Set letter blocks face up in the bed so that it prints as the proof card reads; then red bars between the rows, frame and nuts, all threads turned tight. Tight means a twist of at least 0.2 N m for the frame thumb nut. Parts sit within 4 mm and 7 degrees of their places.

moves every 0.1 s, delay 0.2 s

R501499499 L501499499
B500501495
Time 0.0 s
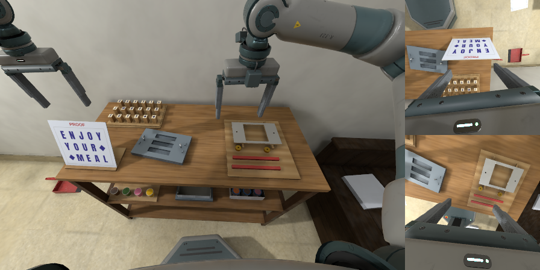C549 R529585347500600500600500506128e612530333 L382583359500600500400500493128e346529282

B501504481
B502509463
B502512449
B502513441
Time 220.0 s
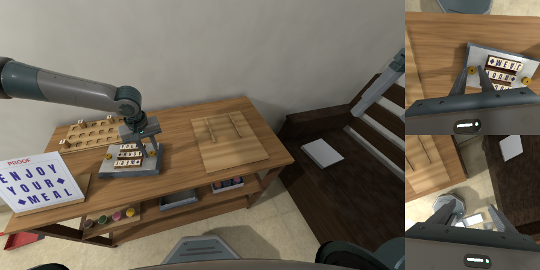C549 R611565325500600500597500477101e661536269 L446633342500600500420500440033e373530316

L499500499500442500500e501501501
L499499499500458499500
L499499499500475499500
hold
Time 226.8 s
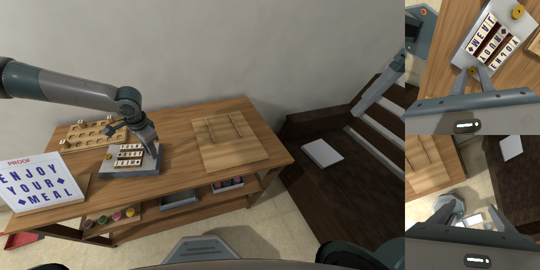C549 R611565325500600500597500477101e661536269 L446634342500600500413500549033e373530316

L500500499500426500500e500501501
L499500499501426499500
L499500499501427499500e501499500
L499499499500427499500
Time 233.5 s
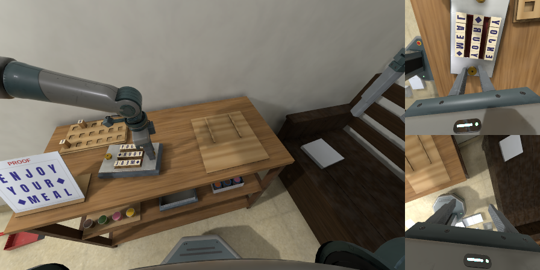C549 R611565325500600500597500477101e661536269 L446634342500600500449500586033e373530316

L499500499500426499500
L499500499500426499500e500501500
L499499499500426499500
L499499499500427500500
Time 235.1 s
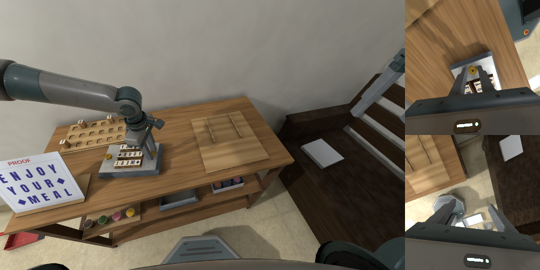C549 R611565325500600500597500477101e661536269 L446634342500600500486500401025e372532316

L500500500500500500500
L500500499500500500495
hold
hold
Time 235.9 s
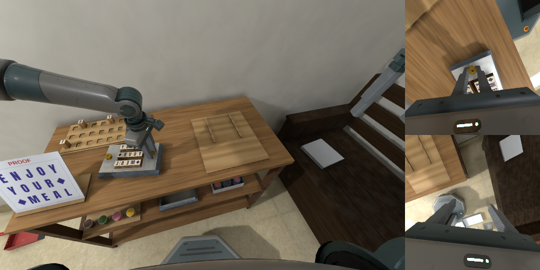C549 R611565325500600500597500477101e661537269 L446634342500600500466500406024e373531316

L499500499500573500500
L499500499500574500500e503496501
L499500499500573500500
L499500499500574501500
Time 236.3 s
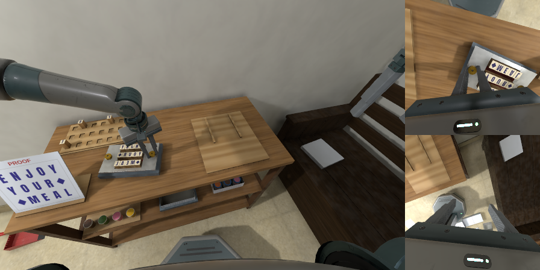C549 R611565325500600500597500477101e661537269 L446634342500600500409500460024e373531316

L499500499500574501500
L499500498500574501500e502500502
L498500499500574501500
L498500499500574501500e503498502
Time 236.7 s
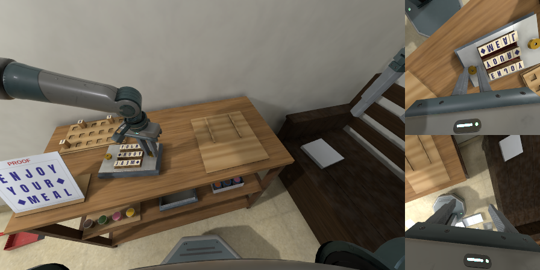C549 R611565325500600500597500477101e661536269 L446634342500600500409500540024e373531316

L498500499500574501500
L497500499501574501500e502497501
L497500499501574501500
L497500499501573501500
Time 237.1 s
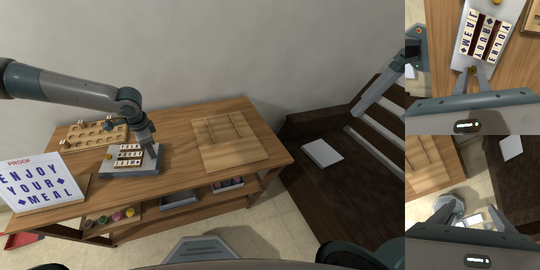C549 R611565325500600500597500477101e661536269 L446634342500600500469500595024e373530316

L497500500501573501500e502499501
L497500500501574501500
L497500500501574501500
L497500500501574501500e502498501
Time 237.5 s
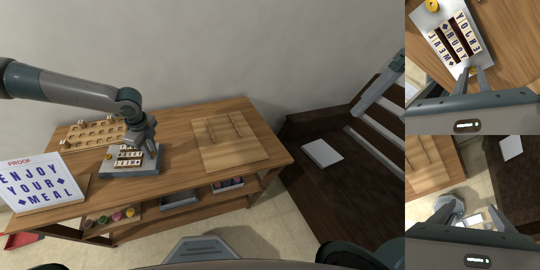C549 R611565325500600500597500477101e661536269 L446634342500600500549500587024e373530316

L497500501501574501500
L497500501501574501500
L498500501500574500500e502498501
L498500501500574500500
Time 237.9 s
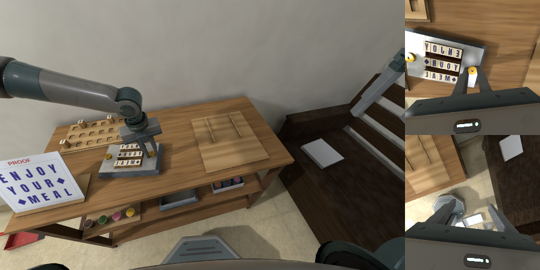C549 R611565325500600500597500477101e661536269 L446634342500600500598500522024e373530316

L498500501501574501500
L498500501501571500500e502499501
L499500501501558500500
L499500501501543500510
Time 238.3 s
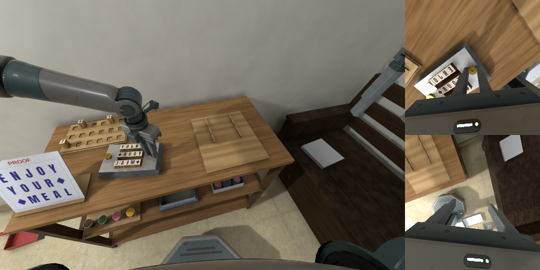C549 R611565325500600500597500477101e661536269 L446634342500600500582500443024e374529316

L499500501501525500509
hold
hold
L499499499500497500500
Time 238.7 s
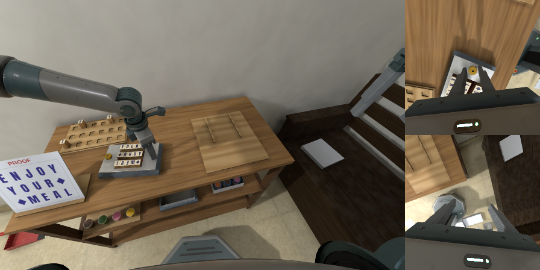C549 R611565325500600500597500477101e661536269 L446635342500600500555500417033e374529316

L499499498500477500500
L499499499500455500500e501500501
L499499499500438500500
L499499499500430500500
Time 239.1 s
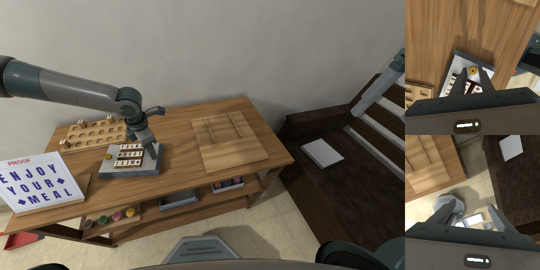C549 R611565325500600500597500477101e661536269 L446634342500600500571500429033e374529316

L500500499500427500500e500501501
L499500499501427500500
L499499499501427500500
L499499499500426500500e499502500
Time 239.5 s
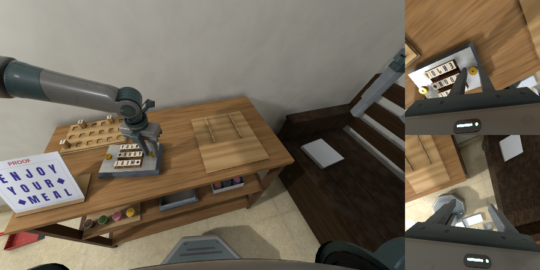C549 R611565325500600500597500477101e661536269 L446635342500600500600500502033e374530316

L499499499500426499500
L499500499500426499500e500500500
L500500499500426500500
L500499499500426500500
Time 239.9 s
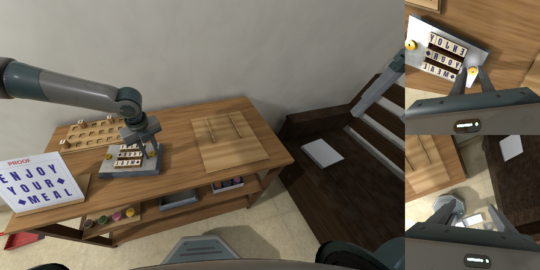C549 R611565325500600500597500477101e661537269 L446635342500600500566500575033e373530316

L500499499500426500500e503501502
L499499499500426500500
L499499499500426500500
L499499499500427500500e499500500
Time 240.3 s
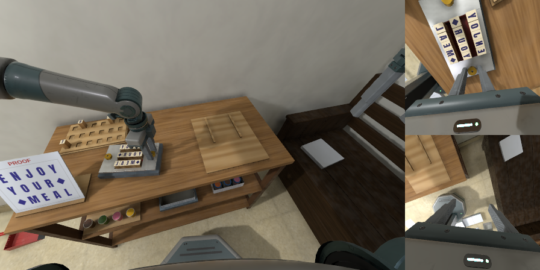C549 R611565325500600500597500477101e661536269 L446634342500600500488500599033e373530316

L499500499500427499500
L499500499500426499500
L500500499500426500500e500502501
L500499499500426500500
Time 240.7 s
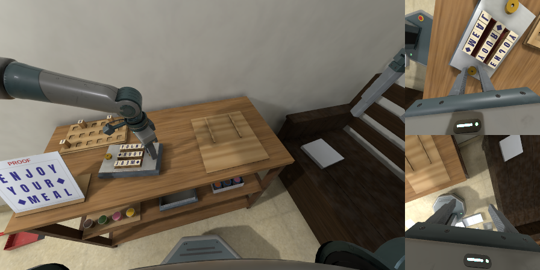C549 R611565325500600500597500477101e661536269 L446634342500600500419500558033e373531316

L500499499500426500500e501498501
L499499499500426500500
L499499499500426500500
L499499499500426499500e500502500
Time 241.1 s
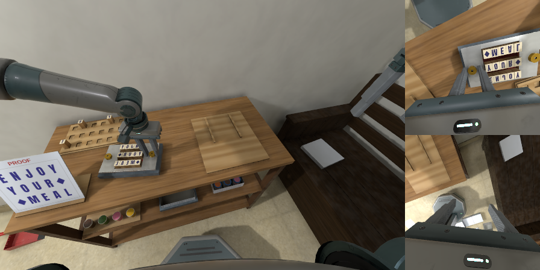C549 R611565325500600500597500477101e661536269 L446634342500600500402500479033e373531316

L499500499501426499500
L499500499501429500500
L499500499500442500500
L499499499500458500500e501501501
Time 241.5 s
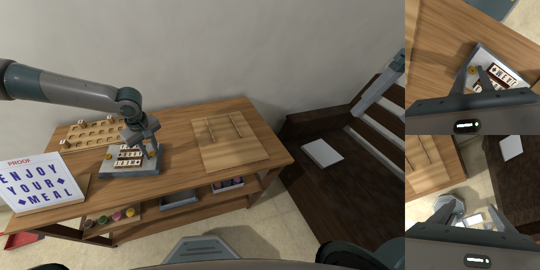C549 R611565325500600500597500477101e661536269 L446635342500600500450500414033e373532316

L499499499500476499500
hold
L499500498500496500500
L499500499500499500466
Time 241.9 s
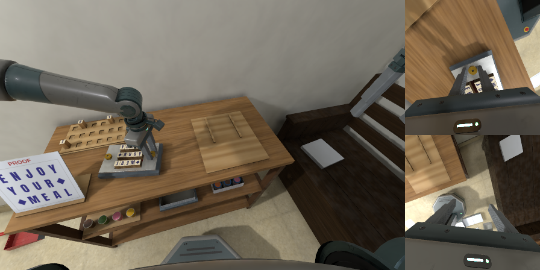C549 R611565325500600500597500477101e661537269 L446635342500600500484500401033e372532316

hold
hold
hold
hold
